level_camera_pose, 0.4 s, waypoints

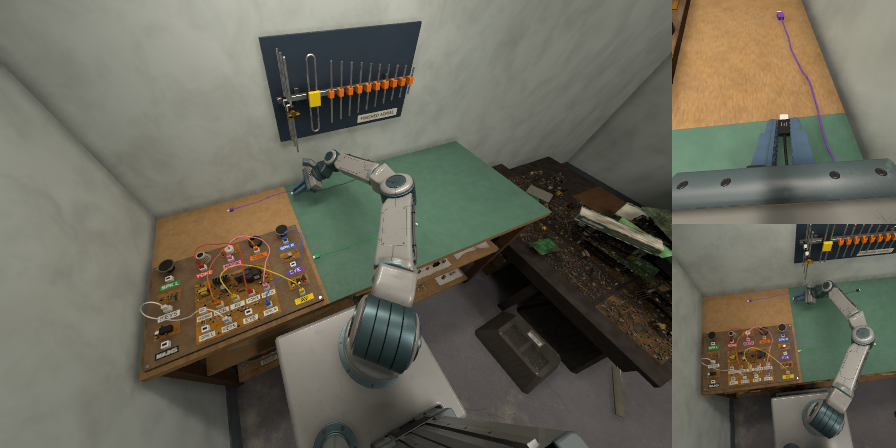R -176 690 740, -77 64 -10, -28 -19 94, 13. Base. Camera 745, 0 78 62, 100 0 0
R456672435423564490472481594013 B500500500

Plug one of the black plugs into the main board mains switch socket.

R448667431426565515465443574000
